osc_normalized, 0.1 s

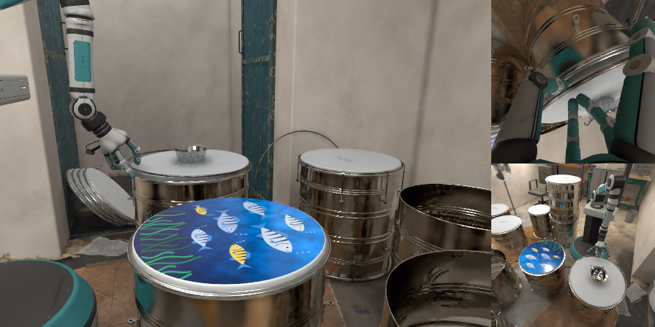R 459 204 596, 57 15 -81, 78 21 59, 19, tips 0 -26 144, 109 -35 132, 8 11 143, -7 10 143, -110 -36 131. Camera 470 -1038 899, 31 92 -25, 95 -32 0

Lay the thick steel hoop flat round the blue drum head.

[-0.004, -0.003, 0.013, 0.000, 0.000, 0.000, 1.00, 0.000, 0.000, 0.000, -0.019, 0.007, 0.017, 0.000, 0.000, 0.000, 0.000, 0.000, 0.000, 0.011, 0.003, 0.008]
